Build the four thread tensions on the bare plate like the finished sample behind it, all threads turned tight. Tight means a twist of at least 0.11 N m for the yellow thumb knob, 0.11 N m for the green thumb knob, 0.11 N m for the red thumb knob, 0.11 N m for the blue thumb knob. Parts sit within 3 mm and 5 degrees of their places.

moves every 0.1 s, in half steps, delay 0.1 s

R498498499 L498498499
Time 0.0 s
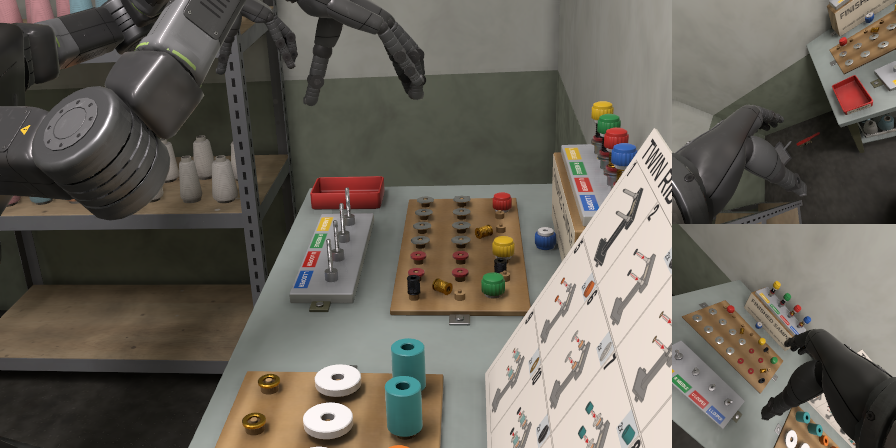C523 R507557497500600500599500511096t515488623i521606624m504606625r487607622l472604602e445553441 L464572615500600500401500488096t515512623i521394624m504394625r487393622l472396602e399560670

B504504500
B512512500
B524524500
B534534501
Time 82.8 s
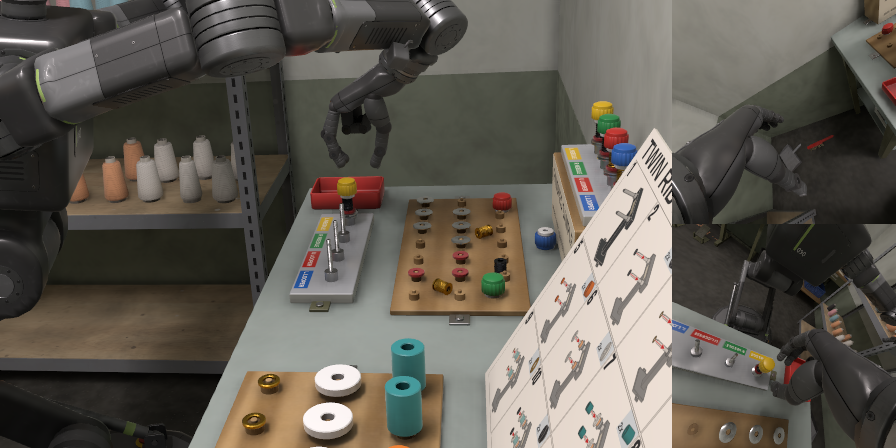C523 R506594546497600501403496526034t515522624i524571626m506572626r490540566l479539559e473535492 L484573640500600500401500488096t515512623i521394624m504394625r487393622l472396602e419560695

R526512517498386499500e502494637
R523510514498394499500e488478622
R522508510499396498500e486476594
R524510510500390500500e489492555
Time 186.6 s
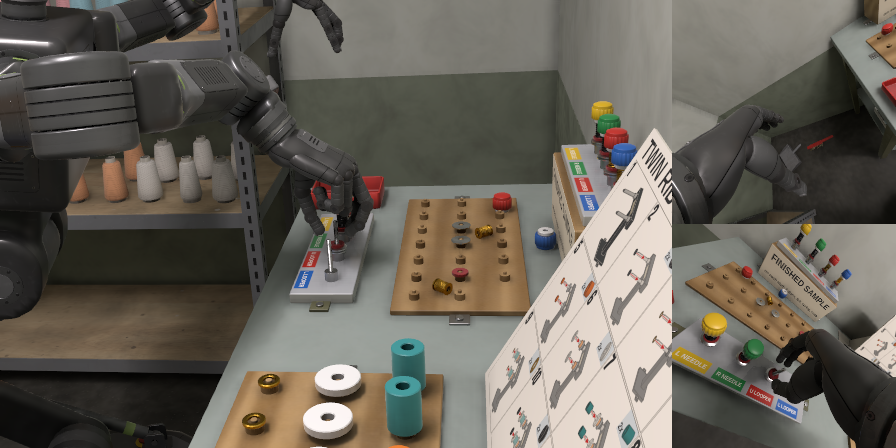C523 R495605513504600499599496486027t515526624i524567626m506568625r490540563l478539558e441542444 L484572640500600500401500488096t515512623i521394624m504394625r487393622l472396602e419559695

Rr500500502
Rr500501502
hold
Rl501499501
Rt500499500i500502500m500499500
Rt500491502i499511502m499491494
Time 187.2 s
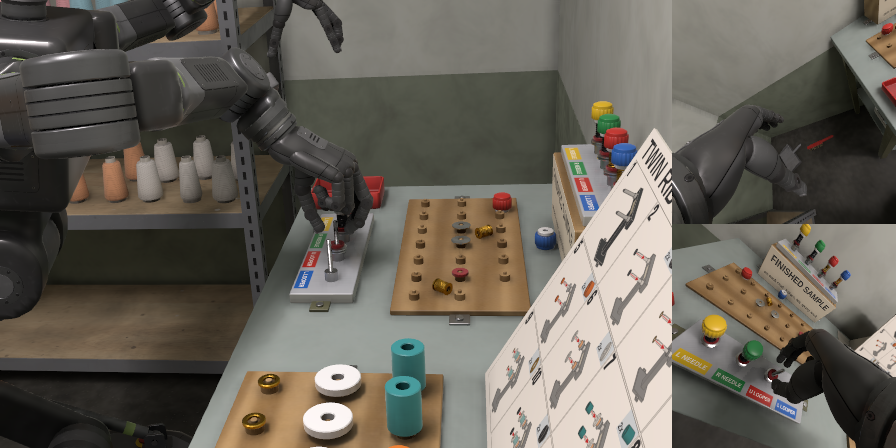C523 R495605513503600499599496486026t515526624i523567626m507568625r490540566l478539559e442542444 L484572640500600500401500488096t515512623i521394624m504394625r487393622l472396602e419559695

Rt500478502i497525502m498481478
Rt500468500i494530500m499479462
Rt500470497i493527496m501487460
Rm501495471
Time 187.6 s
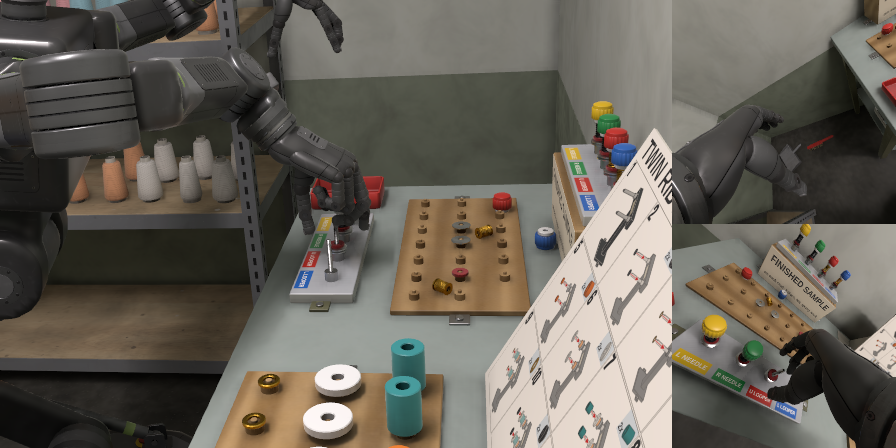C523 R495605513503600499599496486048t515507627i521590628m505549604r490541566l479539560e442542444 L484572640500600500401500488096t515512623i521394624m504394625r487393622l472396602e419559695

Rm500498489
Rm500499494
hold
R498496499t500502501i499492502
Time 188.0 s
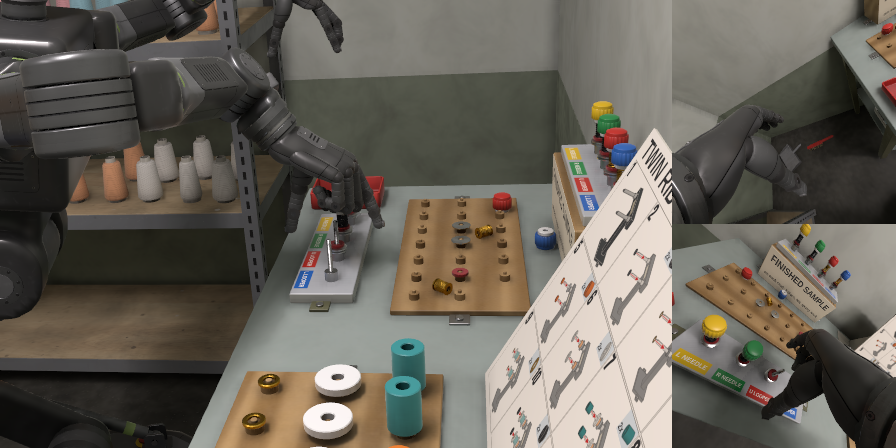C523 R495605513503600499599496486071t515488623i516605624m506543577r490541566l479539560e442542444 L484572640500600500401500488096t515512623i521394624m504394625r487393622l472396602e419559695

R498486499t500508502i499486502
R499474498502504499500t500511501i499484501
R512458490502518499500t500513501i500488500e499476504
R525452478504540499500i500490500
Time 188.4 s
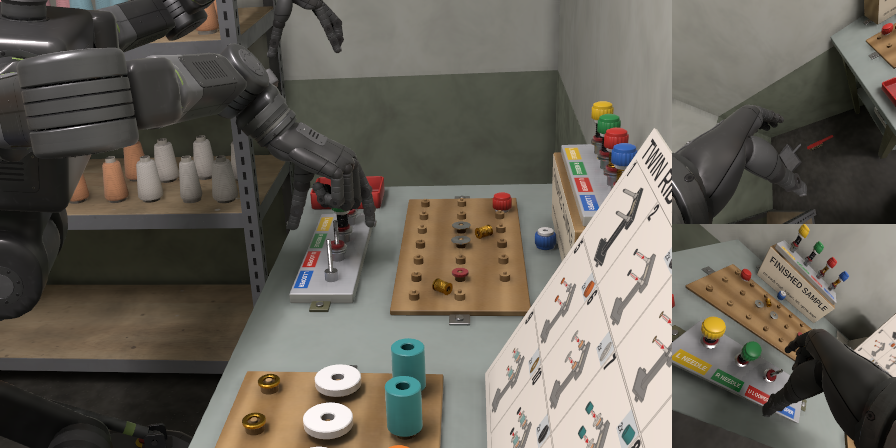C523 R495603513504600500599496485059t515494624i515592626m506544574r490541566l479539560e441542444 L484572640500600500401500488096t515512623i521394624m504394625r487393622l472396602e419559695

R540470465508572498500i500489500
R550498456512596497500t500503498i500489500
R551518454511610495500t500507499i500489500e562490555
R548522459510612491500t500510500i500488500e564494561
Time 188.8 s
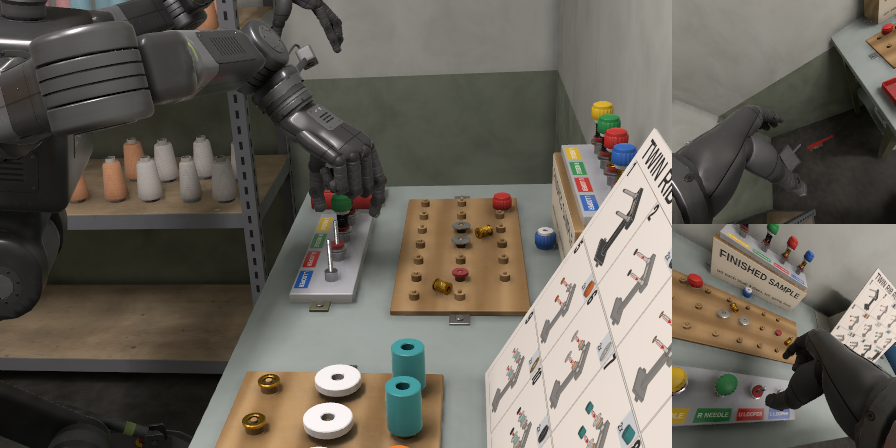C523 R503597508505600503584497446043t515504625i515579626m506544574r490541566l479539560e446537449 L484572640500600500401500488096t515512623i521394624m504394625r487393622l472396602e419559695

R543522462507616490500t500511500i500492500e562496563
R539524463505614488500t500511500i500493500
R542522465502612487500t500510500
R544524464500612485500t500510500e555522565
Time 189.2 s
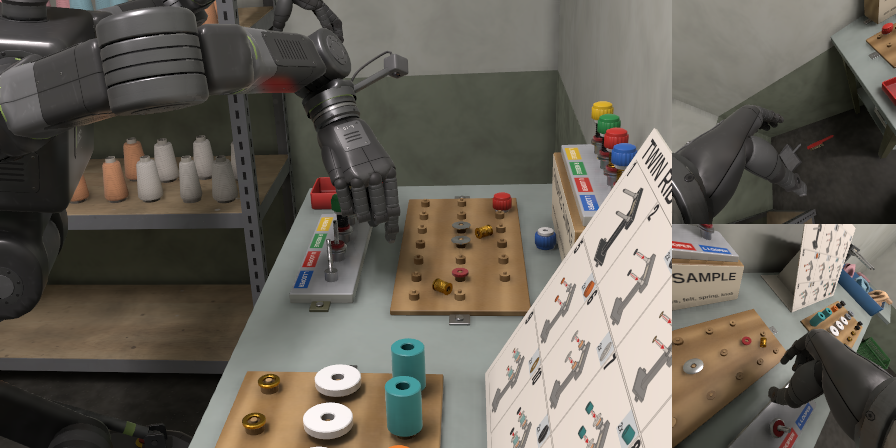C523 R512602500513599502524499403025t515516625i515569626m506543574r490541566l479539560e457537460 L484573640500600500401500488096t515512623i521394624m504394625r487393622l472396602e419560695

R546526464498612486500t500501500i500496499e550512573
R549528461496610487500t501504499i501492498m500500499r500500498l500500499e549522575
R548524463497592488500t500504500i500499500m500500501r500500499e542532565
R540522467497572490500t500504499i500498499m500500501
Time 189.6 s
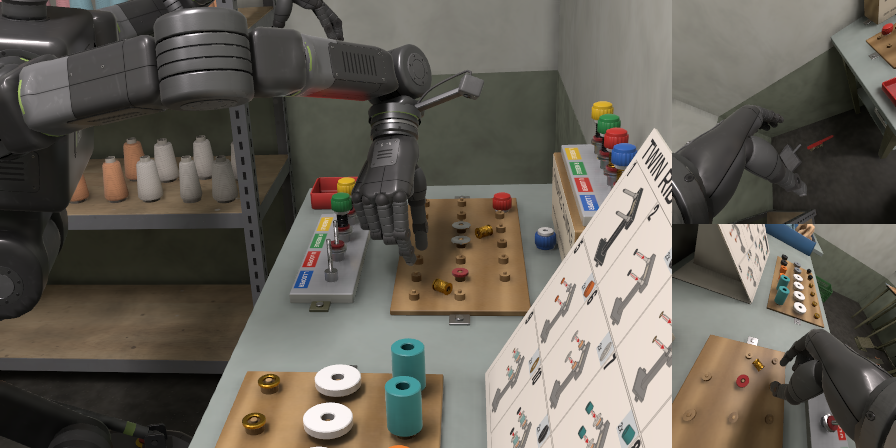C523 R521607493518598489452499412016t515522624i515564625m506543574r490541566l479539560e467541473 L484572640500600500401500488096t515512623i521394624m504394625r487393622l472396602e419559695

R528512475498542494500t500508499i500495499m500500499r500500499l500501499
R514508485497522497500t500502500i500502500m500501500r500500501l500500501
R506500492499508498500t500503500i500499500m500500499r500499500l501500500
R501498498499502498500t499499501i499506501m500500501r500500501l500500501
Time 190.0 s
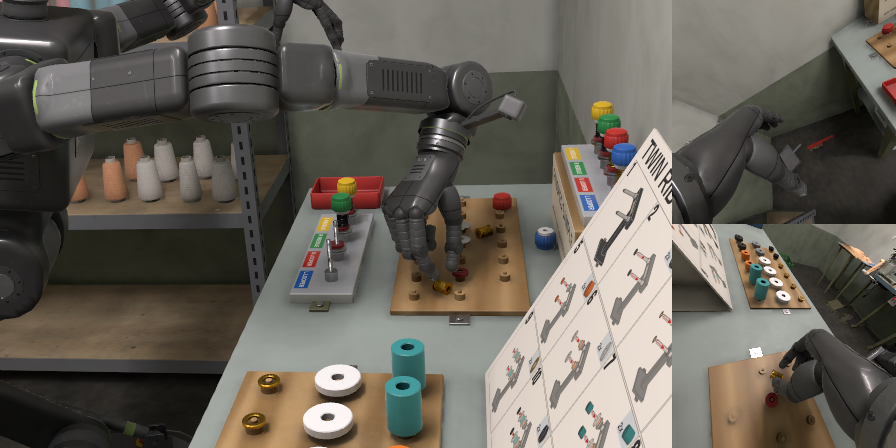C523 R527611487516597481424500435007t515529624i516560624m506543573r490540565l479539559e472546481 L484572640500600500401500488096t515512623i521394624m504394625r487393622l472396602e419559695

Rt500499501
hold
hold
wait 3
R496506501
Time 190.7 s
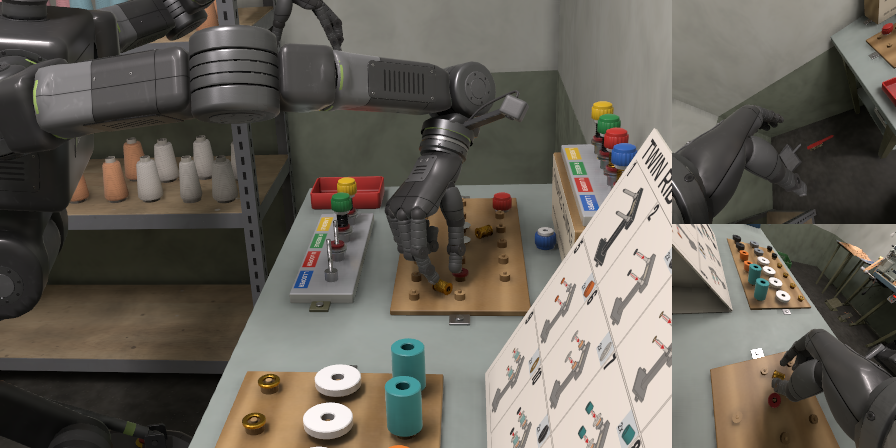C523 R528611487517597480424500435012t515528625i515565625m506544574r490540566l478539560e472546481 L484572640500600500401500488096t515512623i521394624m504394625r487393622l472396602e419559695

R496512501
R496518501
R496518501
R498514501
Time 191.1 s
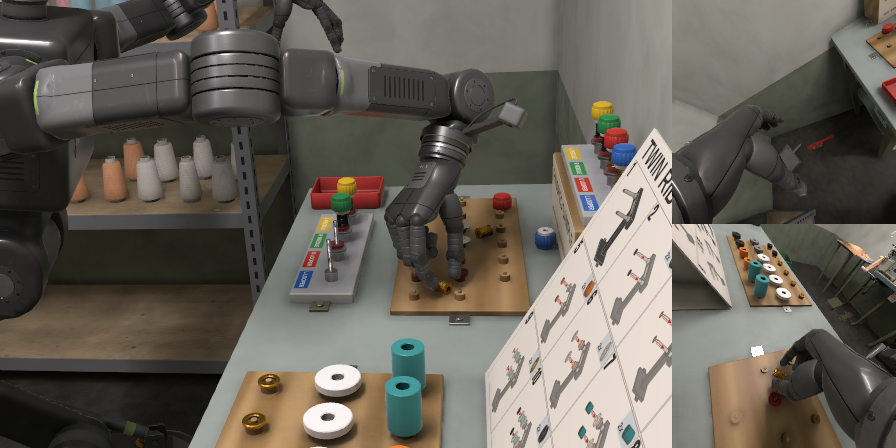C523 R528614488517597480424500435012t515528625i515565625m506544574r490540566l478539560e472548481 L484572640500600500401500488096t515512623i521394624m504394625r487393622l472396602e419559695

R498508499
hold
R498500499
hold
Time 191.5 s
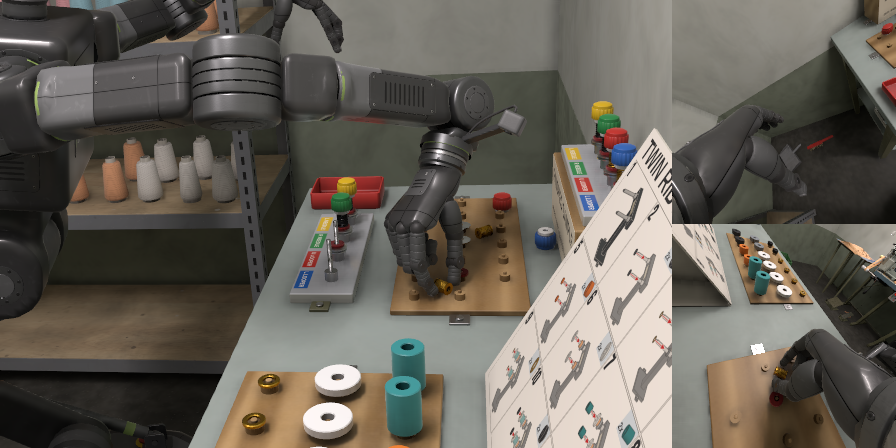C523 R528616488517597480424500435012t515528625i515565625m506544574r490540566l478539560e472549481 L484572640500600500401500488096t515512623i521394624m504394625r487393622l472396602e419559695

hold
Rt500507499i500496500
hold
Ri501496500
Rt500504500i501495500
Rt500501500i500497500
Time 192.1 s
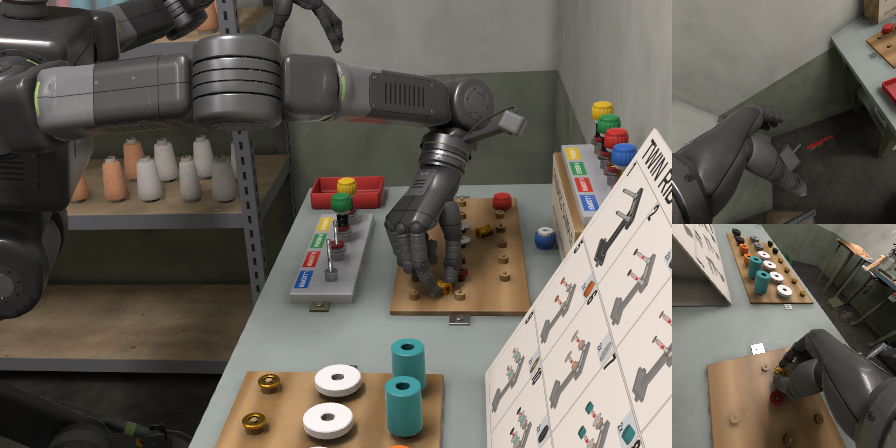C523 R528616488517597480424500435004t515534624i516562625m506544574r490540566l478539560e472549481 L484572640500600500401500488096t515512623i521394624m504394625r487393622l472396602e419559695

Rt500502499i500496499m500500499r500500499l501500499
Rt500505498i500496498m500500497r500500497l501500497
Rt501507498i501494498
R498494499m500500497r500500497
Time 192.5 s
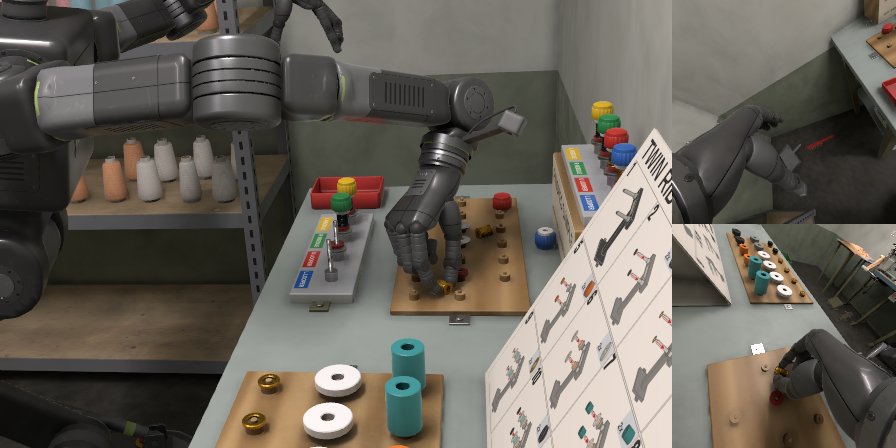C523 R528616488517597480424500435003t515534624i516560625m506544572r490540564l479539558e472549481 L484572640500600500401500488096t515512623i521394624m504394625r487393622l472396602e419559695

R498486499m500500497r500500497l500500498
R503480497500490500500m500500497l500500498
R512478492500472500500m500500497r500500497l500501498
R521480486500446500500
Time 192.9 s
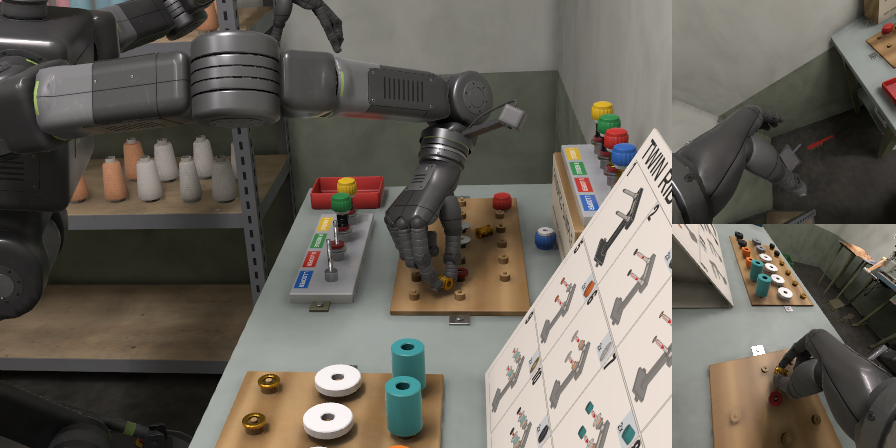C523 R528613487518597481426500432003t515535624i516560625m506544569r490540561l479539555e472548481 L484572640500600500401500488096t515512623i521394624m504394625r487393622l472396602e419559695

R524486481500418500500
R525492480500398500500m500500498r500501499l500501499
R524496481500392500500
R522498483500390500500
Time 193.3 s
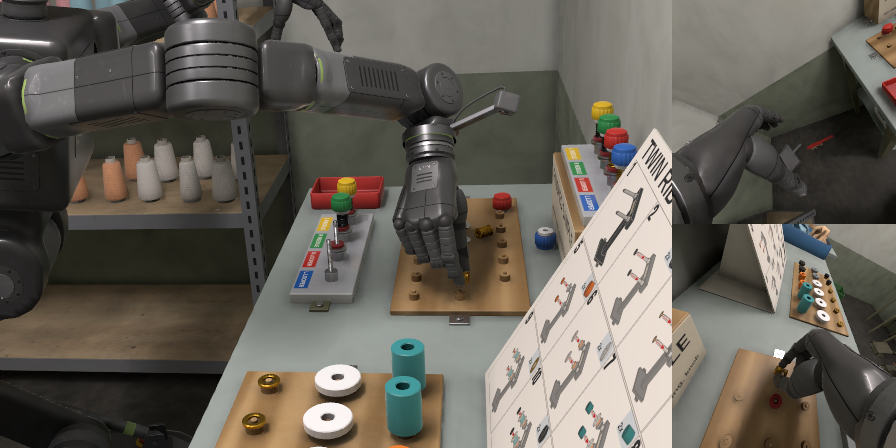C523 R533611485525597493473500404003t515535624i516560625m506544567r490541559l478541554e467543473 L484572640500600500401500488096t515512623i521394624m504394625r487393622l472396602e419559695

R522498483500390500500e436508410
R522496483500388500500
R522496483500388500500
R525494484501394498500
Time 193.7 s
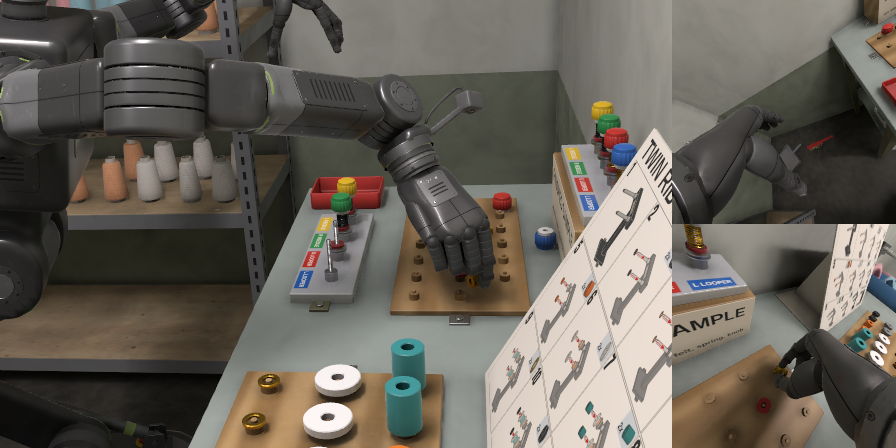C523 R538611482522597511545500410003t515535624i516560625m506544566r490541559l478541554e456543456 L484573640500600500401500488096t515512623i521394624m504394625r487393622l472396602e419559695

R525496484501400498500
R525498484502408499500
R525498484500420500500
R527496486502430499500
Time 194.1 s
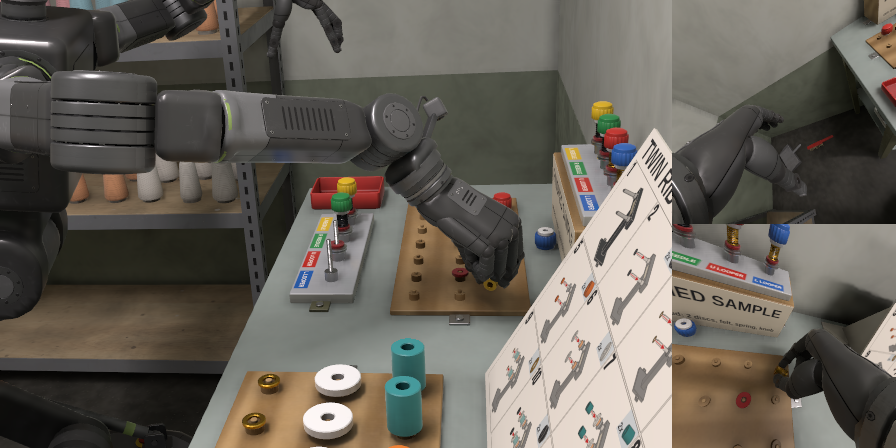C523 R542611480510597523590501457003t515535624i516560625m506544566r490541559l478541554e446547446 L484572640500600500401500488096t515512623i521394624m504394625r487393622l472396602e419559695

R524496489501448498500e507512504
R512502492501470498500e507508504
Re505502503
hold
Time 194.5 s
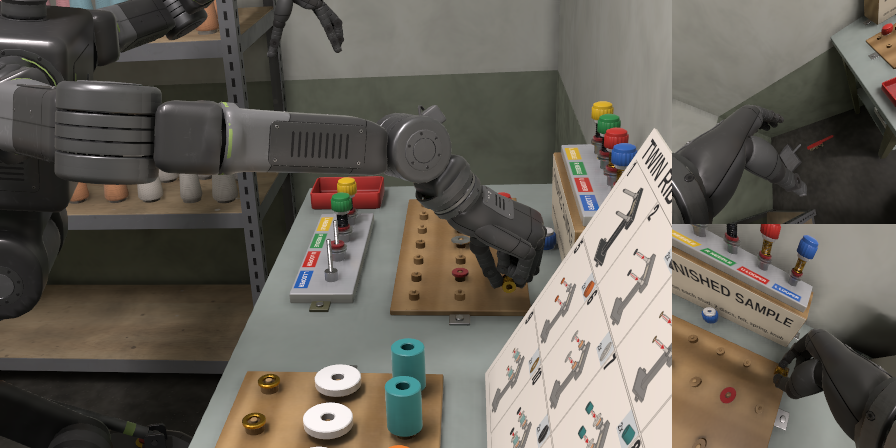C523 R546612478504597526599500486003t515535624i516560625m506544566r490541559l478541554e446549446 L484572640500600500401500488096t515512623i521394624m504394625r487393622l472396602e419559695

R499496502
hold
hold
hold
R496504501
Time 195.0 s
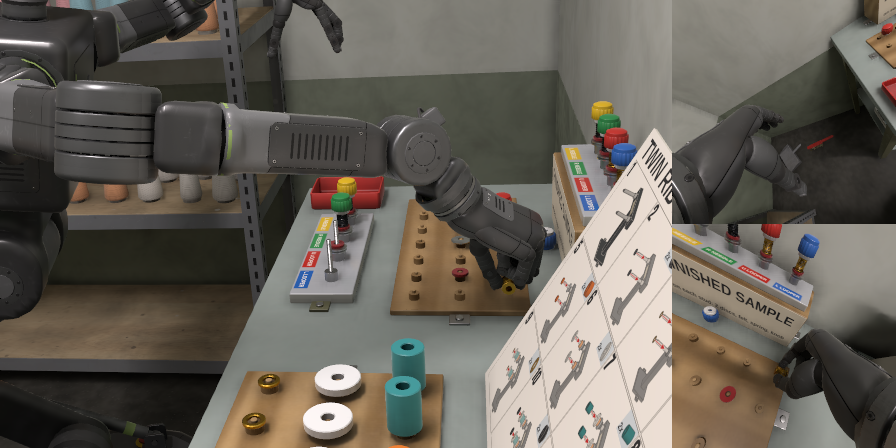C523 R546612478504597526599500486003t515535624i516560625m506544566r490541559l478541554e446549446 L484572640500600500401500488096t515512623i521394624m504394625r487393622l472396602e419559695

R496510499
R496516499
R498514499
R498510501
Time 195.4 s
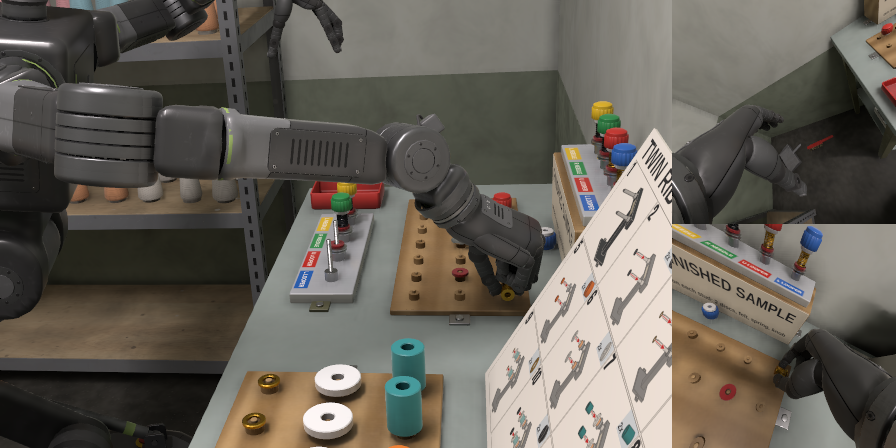C523 R546614478504597526599500486003t515535624i516560625m506544566r490541559l478541554e446550446 L484572640500600500401500488096t515512623i521394624m504394625r487393622l472396602e419559695

R498504501
hold
hold
R498498501
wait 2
Rt500503499i500497499
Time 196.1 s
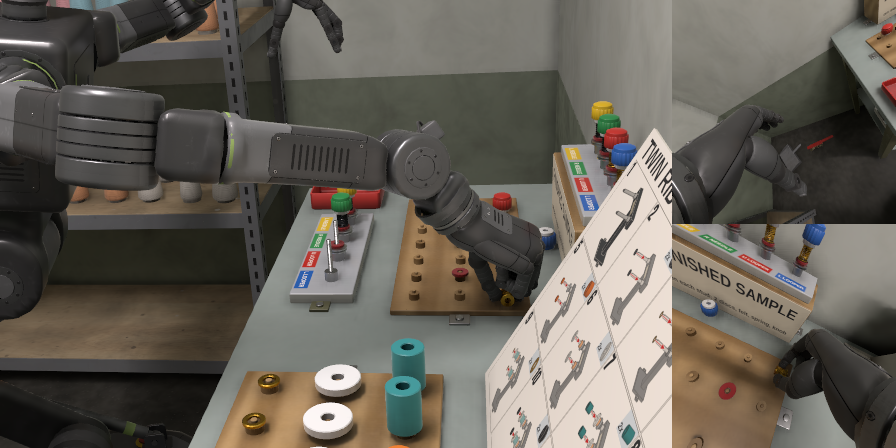C523 R546616478504597526599500486003t515535624i516560625m506544566r490541559l478541554e446551446 L484572640500600500401500488096t515512623i521394624m504394625r487393622l472396602e419559695

Rt499500500i500500501
Rt500499500i500501500
Rt500498500i500502500
Rt501498500i500502499
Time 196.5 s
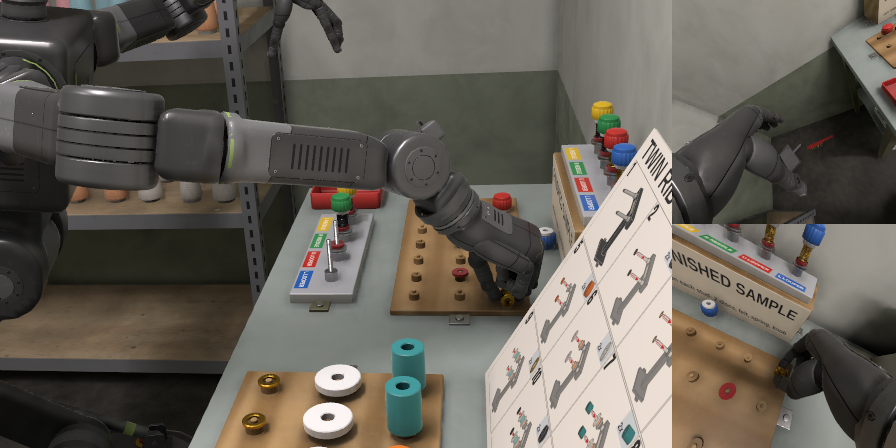C523 R546616478504597526599500486004t515533624i516561626m506544566r490541559l478541554e446551446 L484572640500600500401500488096t515512623i521394624m504394625r487393622l472396602e419559695

Rt501497500i500503500
Rt500494500i499505500m500500502r500500502l500500502
Rm500498504r500500503
Rm500498504r500500504
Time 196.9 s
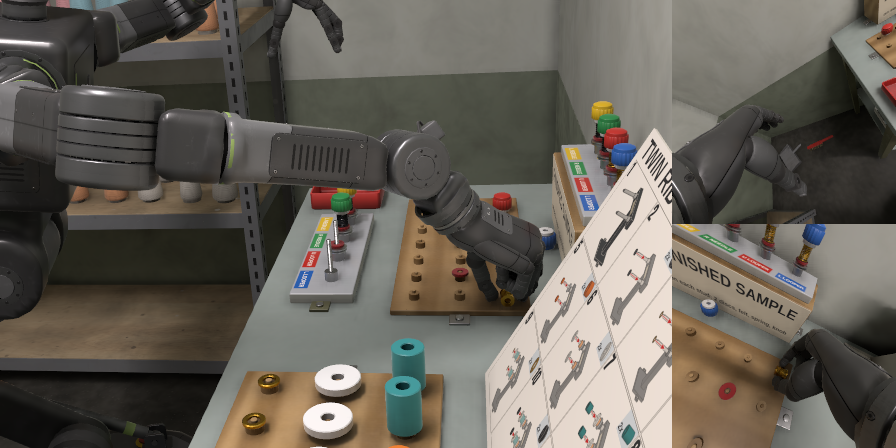C523 R546616478504597526599500486011t515529624i515565625m506544567r490541560l478541554e446551446 L484572640500600500401500488096t515512623i521394624m504394625r487393622l472396602e419559695

Rm500499504l500500502
Rr500500502
Rm500500502r500500502l500500502
Rm500500502
Rm500501502r500500502
Rr500499501l500499501
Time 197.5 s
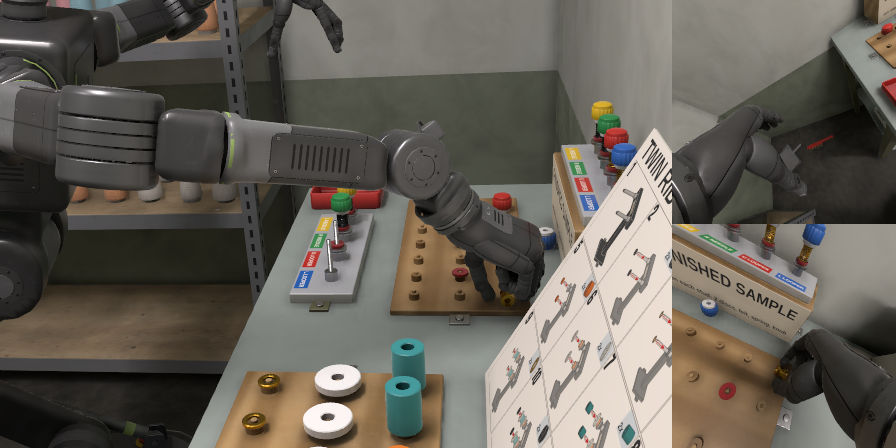C523 R546616478504597526599500486013t515527624i515568625m506542573r490541565l478541558e446551446 L484572640500600500401500488096t515512623i521394624m504394625r487393622l472396602e419559695

R498496501r500499501l501498502
R498488501m500501501
R498476501
R498466501
R498462501
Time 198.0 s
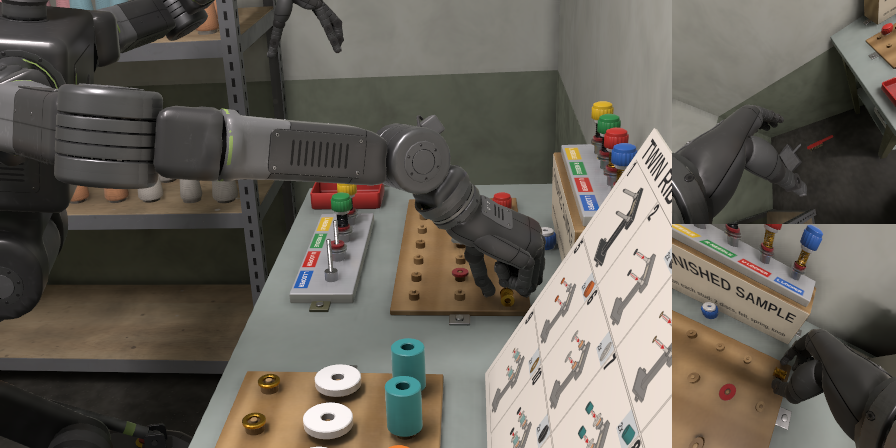C523 R546613478504597526599500486014t515527624i515568625m507543574r490540566l479539560e446550445 L484572640500600500401500488096t515512623i521394624m504394625r487393622l472396602e419559695

R498470501
R498482501
hold
hold
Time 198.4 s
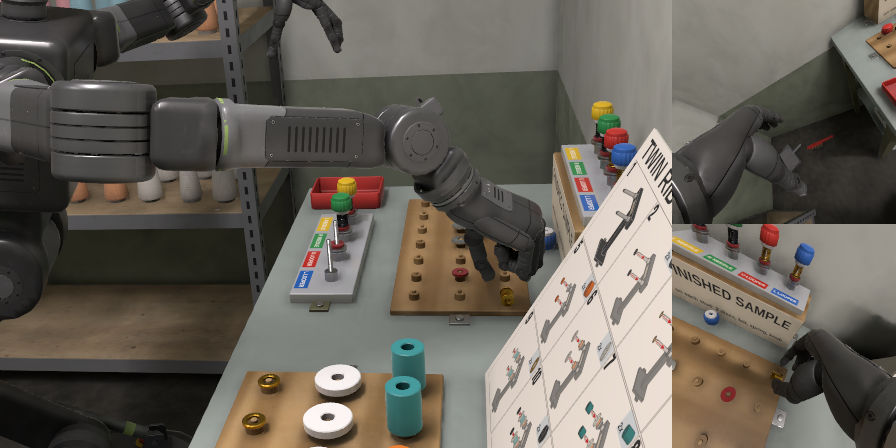C523 R546609478504597526599500486014t515527624i515568625m507543574r490540566l479539560e445549445 L484572640500600500401500488096t515512623i521394624m504394625r487393622l472396602e419559695

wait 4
R498490501t500501500i500498500
R498486501504500499500t500505499i501494499m500500498r500501498l500500498
R498496499524496497500t500501500i500499500m499500500r499500500l501500500
R496512495544492495500t500504499i500495499m500500499r500500499l500500499
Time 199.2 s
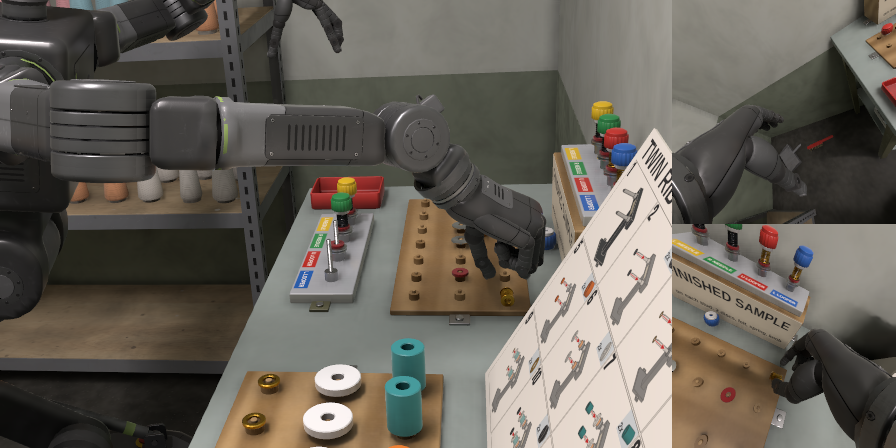C523 R546608478504596526599500486012t515528624i515566625m507543574r490540566l479539559e445549445 L484572640500600500401500488096t515512623i521394624m504394625r487393622l472396602e419559695

R497518490546492495500t500499501i500502501m500500501r500500501l500500501
R500512492534496494500m500500501
R499506498522498496500
R498504501518498497500
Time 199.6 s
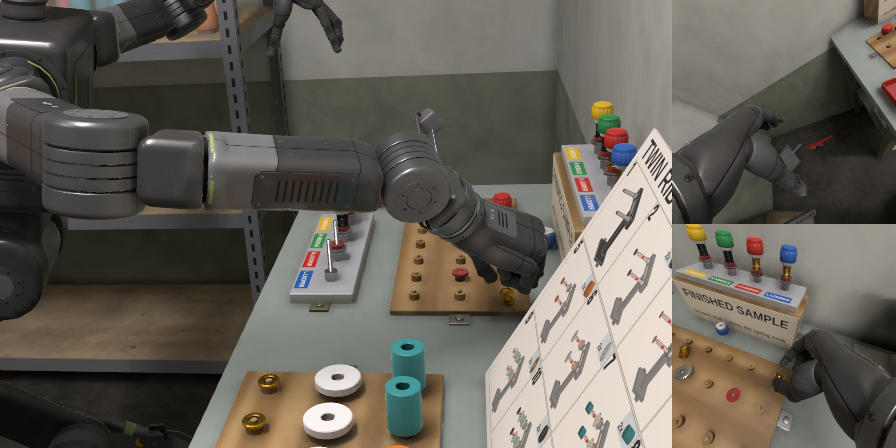C523 R546610478505586550599500490010t515529624i515565626m506543573r490540566l479539559e443556442 L484572640500600500401500488096t515512623i521394624m504394625r487393622l472396602e419559695

R499504504518496499500e498540501
R498504501518496499500e494558500
R497506497514498498500e494560500
R496504495510500499500e494546500
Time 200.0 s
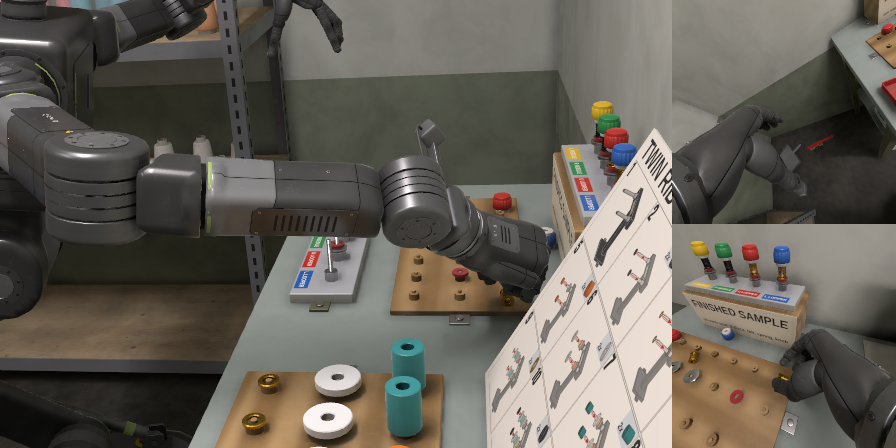C523 R546611479505580560600500492011t515528625i516566626m506543574r490540566l479539560e442563442 L484572640500600500401500488096t515512623i521394624m504394625r487393622l472396602e419559695

R499498498506500498500
hold
hold
hold
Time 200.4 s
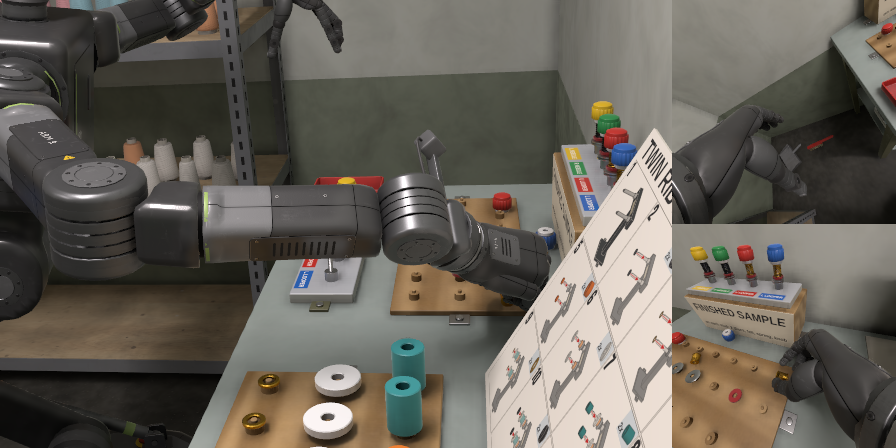C523 R546612478505577564600500492011t515528625i516566626m506543574r490540566l479539560e441569442 L484572640500600500401500488096t515512623i521394624m504394625r487393622l472396602e419559695

hold
hold
hold
R497496503
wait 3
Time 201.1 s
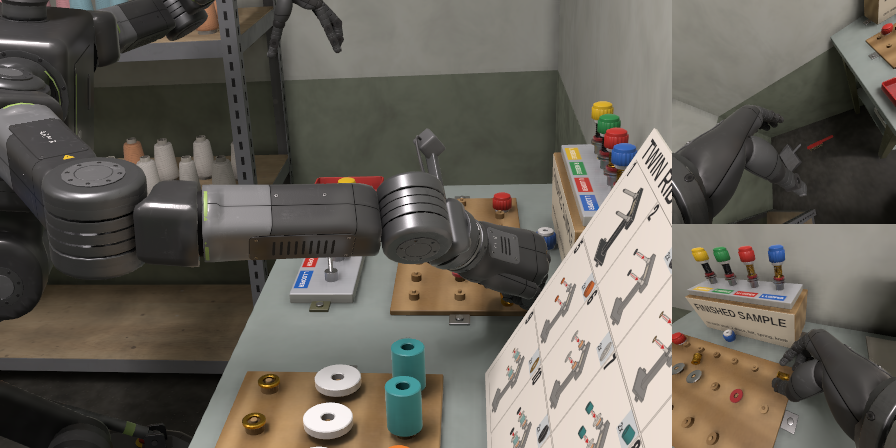C523 R546612478505577564600500492011t515528625i516566626m506543574r490540566l479539560e441569442 L484572640500600500401500488096t515512623i521394624m504394625r487393622l472396602e419559695

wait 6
R498488501
R498482501
R498488499500504500500
R498504499500508500500
R498510499
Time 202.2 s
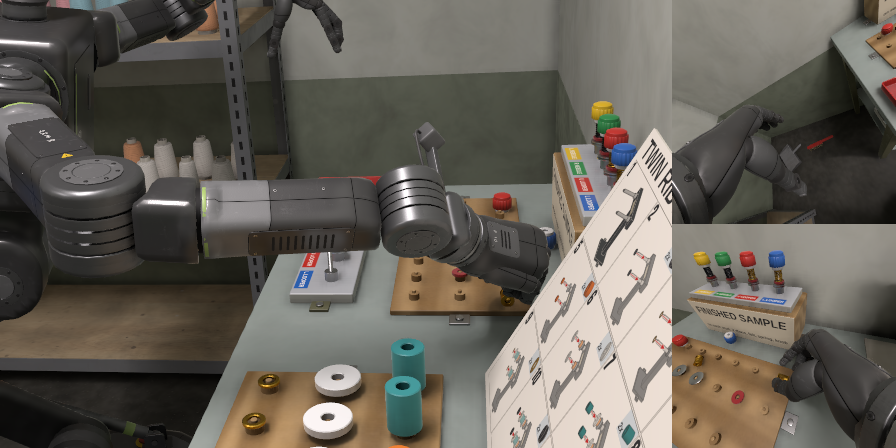C523 R546610478506576564600500492011t515528625i516566626m506543574r490540566l479539560e441568442 L484572640500600500401500488096t515512623i521394624m504394625r487393622l472396602e419559695

R498506499500504500500
hold
hold
hold
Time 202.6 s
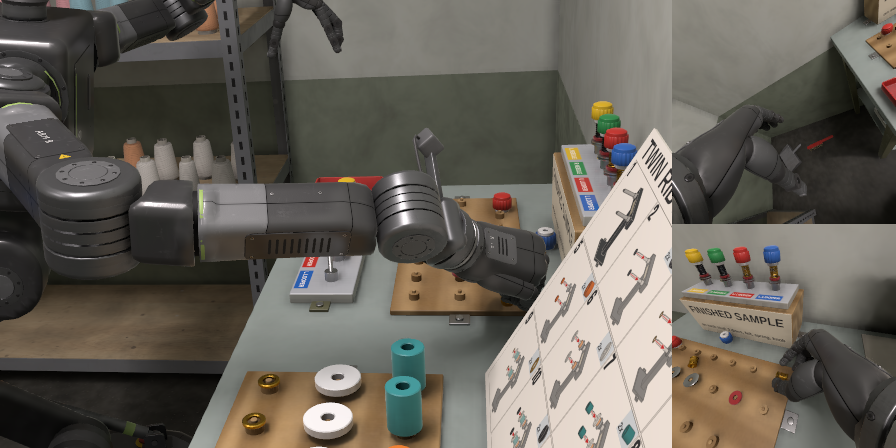C523 R546612477508577564599500488011t515528625i516566626m506543574r490540566l479539560e440569441 L484572640500600500401500488096t515512623i521394624m504394625r487393622l472396602e419559695

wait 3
R498504501
R499510502500498500500
R499518502
R499518502500496500500
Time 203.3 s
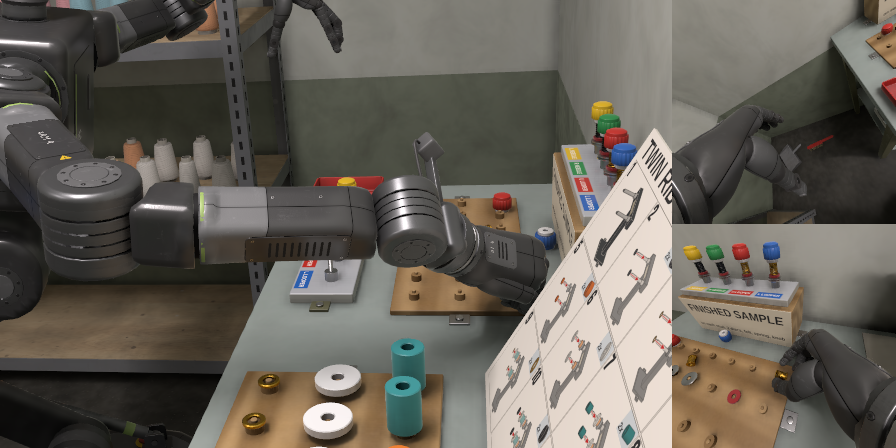C523 R546613478507577564599500489011t515528625i516566626m506543574r490540566l479539560e440569441 L484572640500600500401500488096t515512623i521394624m504394625r487393622l472396602e419559695

R498514501
R498506501
R498502501
hold
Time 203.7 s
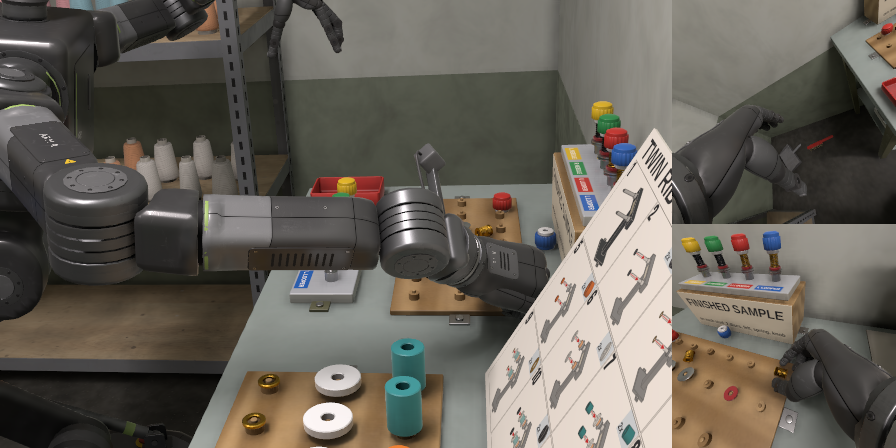C523 R546616477506576564600500490011t515528625i516566626m506543574r490540566l479539560e441571442 L484572640500600500401500488096t515512623i521394624m504394625r487393622l472396602e419559695

hold
Rt500503500i500495500
Rt499506500i500493500
Ri500493500
Rt499506500i500492500
